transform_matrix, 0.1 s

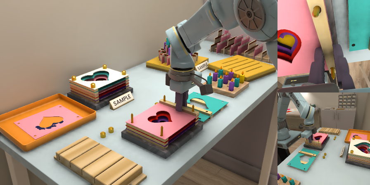R 578 -182 864, 0 0 -100, -2 -100 0, 14. Base. Camera 172 467 1264, 59 -69 -42, -76 -65 -2
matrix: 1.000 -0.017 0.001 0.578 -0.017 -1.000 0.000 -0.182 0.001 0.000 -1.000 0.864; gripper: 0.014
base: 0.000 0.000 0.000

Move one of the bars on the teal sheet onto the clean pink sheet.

matrix: 1.000 -0.018 0.002 0.579 -0.018 -1.000 0.000 -0.181 0.002 0.000 -1.000 0.864; gripper: 0.024
